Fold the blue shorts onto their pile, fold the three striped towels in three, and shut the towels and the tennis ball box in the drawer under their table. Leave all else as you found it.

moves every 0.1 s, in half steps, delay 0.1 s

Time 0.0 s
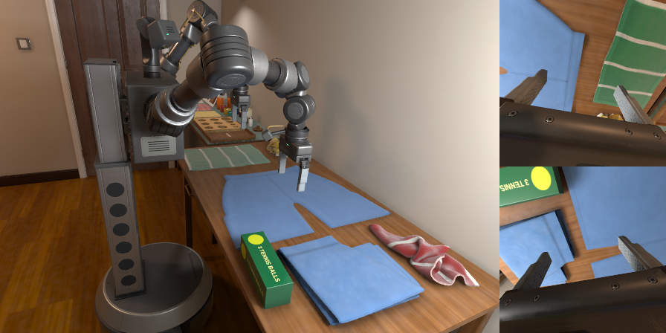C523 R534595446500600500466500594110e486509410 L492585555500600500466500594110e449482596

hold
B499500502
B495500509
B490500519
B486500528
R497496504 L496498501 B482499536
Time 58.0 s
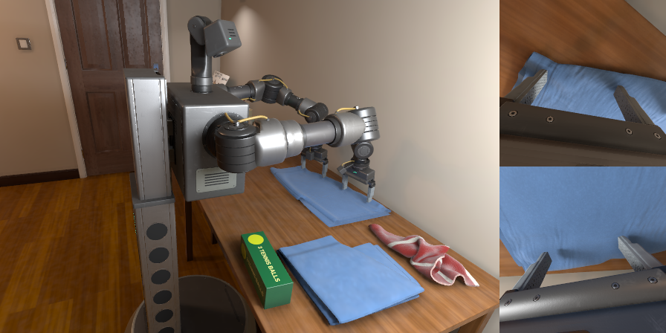C523 R617639513514599509445500584110e580551455 L585642568513599511566500425110e526549583

hold
hold
R494486489498492498500 L500482500500502498500
R486472475494482497500 L500460500503504496500
R478460464492474497500e510452465 L500444500503506496500
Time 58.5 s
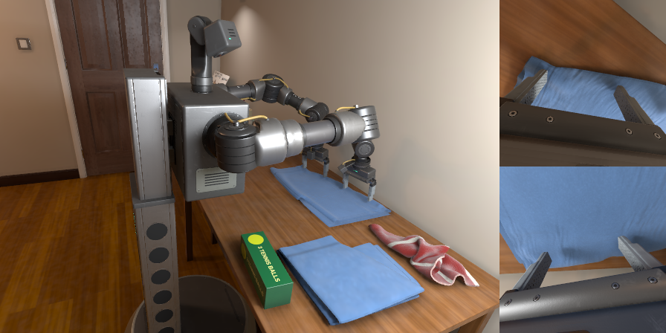C523 R617637512515598509442502581110e581548452 L586639568514598512565500424110e525547584

R468458460491468494497e508448465 L498442500503508496497
R467466464491464494500e506454464 L498456500503508496500
R466478472491464494497 L500474500502506498500
R467486476493464495500 L502482500502504500497
R469488477493464495497 L500484498502504500494
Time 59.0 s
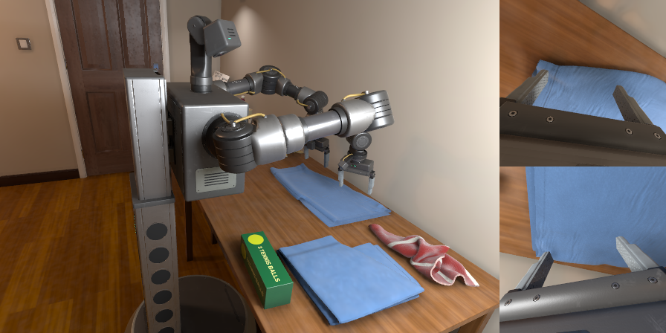C523 R608628503518598506420511559104e582537443 L585628568517598513560500420104e523540585

R469488477493464495500 L501484496500504498500
R469486477493462495497 L501486496500502498497
R467488478493462495500 L500488498500502498500
R469490481493464495497e496474485 L500490498502504498497
R470492483492464497500e496476487 L503492496502504498500
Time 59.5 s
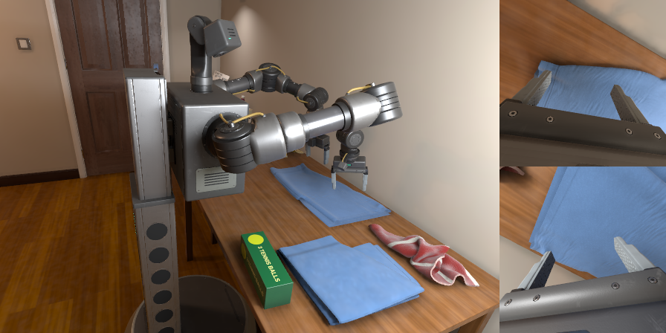C523 R601625498521598506407518531098e582532438 L586625567519597513558500419098e522538586

R470492483492464497497e496480487 L501494496500504498497
R472494483493464495500e498486488 L501494496500504498500
R472496485493464495497e498484489 L501494496502504498497
R472496487495464495500e495482493 L503496494502504498500
R472496487493462495500e497488493 L503498496500504498500
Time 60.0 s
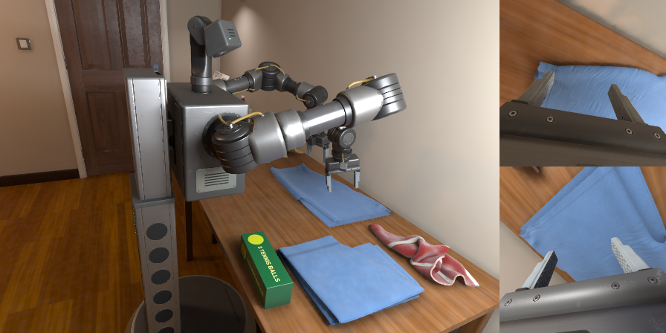C523 R592624493523597508403524494089e581526435 L586623566521597514555500416089e522536585

R474498488493462493500e496490497 L503498496500504498500
R475498492491464492500 L501498496
R473498494491466492500 L501500494500504498500
R470498497491466492500 L503500494500504498500
R470500499489464490500 L503500492502504498500
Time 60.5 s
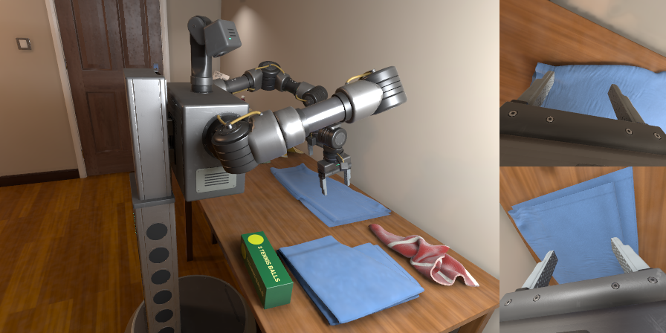C523 R585623491527596509413528460089e580523436 L587623565523596514552500414089e522536586

R469500503489464490500 L506498491502504498500
R468498507489466490500 L505498493500504498500
R466498509489464490500 L506500491500504498500
R468498511489464492500e483486532 L504500490
R470500511491466492500e480486533 L506500489500504498500
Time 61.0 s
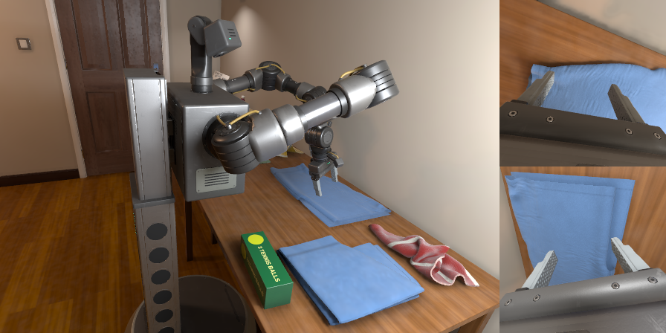C523 R576623493532594509434529431089e576520444 L588623563525596514549500413089e523536584

R471500514491466490500e482490534 L506498487500504498500
R471498516491464490500 L507500485502504498500
R473498518489464490500 L508500485502504498500
R477498518489466490500 L508500485
R481500519489466490500 L509500483500504498500
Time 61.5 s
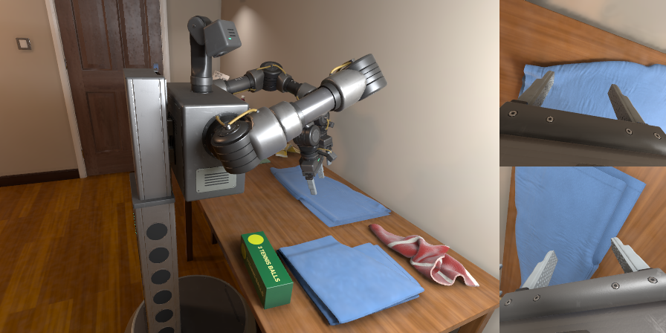C523 R570623496536593512459527413089e572519451 L590622559527595514546500411089e524536582

R483500519489464492500 L509500481500504498500
R484500522489464492500 L512500478500504498500
R486502522489466490497 L517500472500504498497
R486502522487468490500 L524502465
R486504524487466490500e476496533 L527504458502504498500
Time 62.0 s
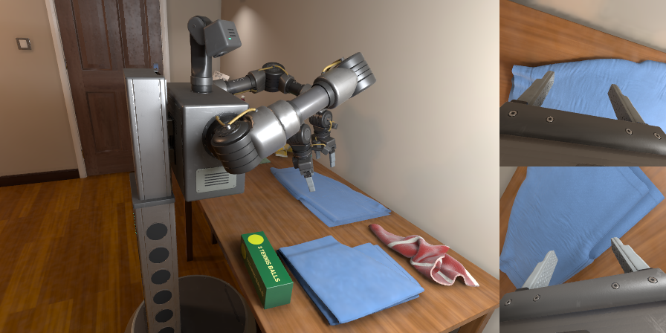C523 R565623502539591515492519402086e568519459 L593622554529595513543500410089e526537578

R488504526487466492500 L532506453
R487504528487466492500 L535506447500504498500
R487504528487466490500 L538506443500504498500
R485506530489466490500 L540506444
R488506524491474492500 L532504455500502498500
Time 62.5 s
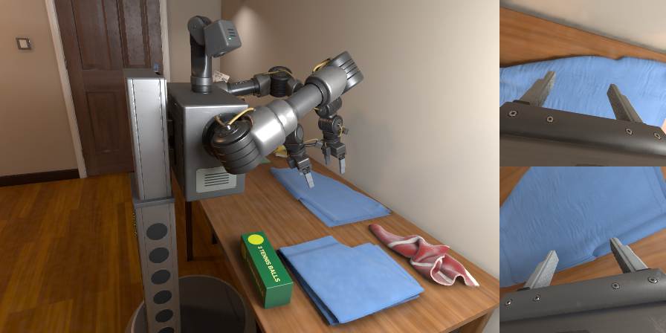C523 R562624510543589517527505404086e562519469 L602624539530594513540500408086e534540560

R493504517493480495500 L524504465501502496500
R496502510 L513502482
hold
R500500500500500500500 L500498502500500500500
hold
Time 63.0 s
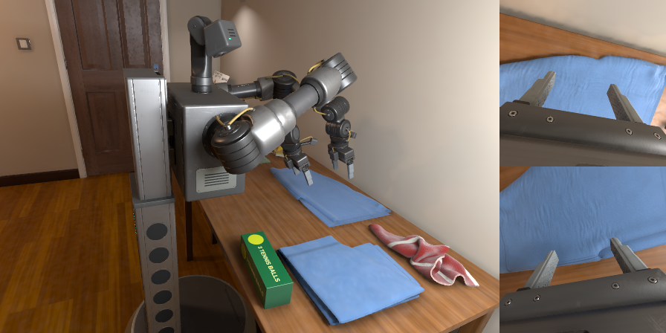C523 R560625514543588518539500408086e561520471 L606625533532594513539500408086e536542555

R500502500 L500502500
R501512504 L502512500500502500500
R503526507500502500500 L504526503
R502542511500504500500e514552514 L506542503500504500500
R504552511500504500500e518566515 L506554501500504500500
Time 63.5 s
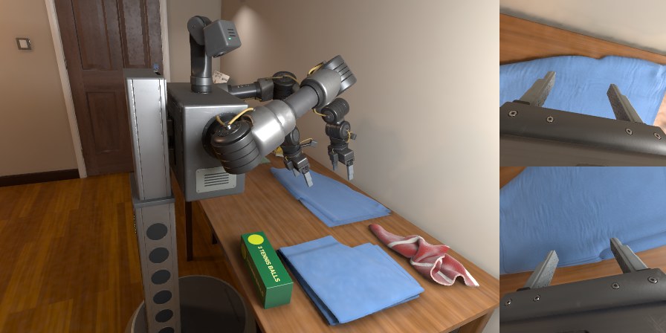C523 R561628514543588518538500408086e561523473 L607627533532594513538500408086e536544555

R503560509500504500500 L504560501500504500500
R501558504 L500558500
R498546502 L498546500
R498532500e508538503 L500532500e503516494
R500518498500500500497e508528499 L500518500
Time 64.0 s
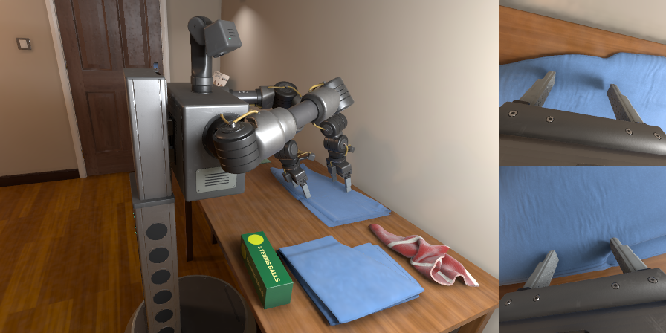C523 R561642516544588516536500407086e564538477 L607642533532594512536500407086e537553554

L500506498500500500497
hold
hold
L500502500500500500490
hold
